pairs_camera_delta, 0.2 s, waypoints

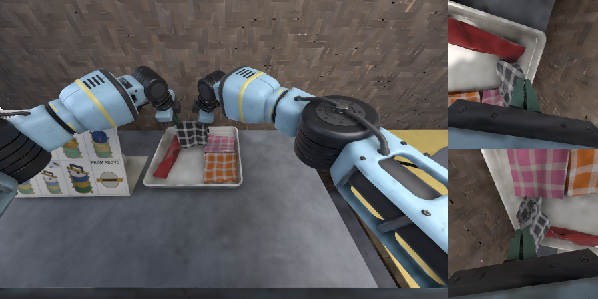R -95 -115 612, -31 30 90, 0 95 -32, 3. L -197 -116 612, 4 32 95, 0 -95 32, 2. Base. Head 0 46. Camera 1307, 0 -70 -72

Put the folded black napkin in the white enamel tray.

R: position x=-1 y=+10 z=+1 rotation rx=+0.2 ry=+0.0 rz=+0.0 grip=-3 | L: position x=-3 y=+9 z=+1 rotation rx=+0.0 ry=-0.2 rz=+0.0 grip=-2
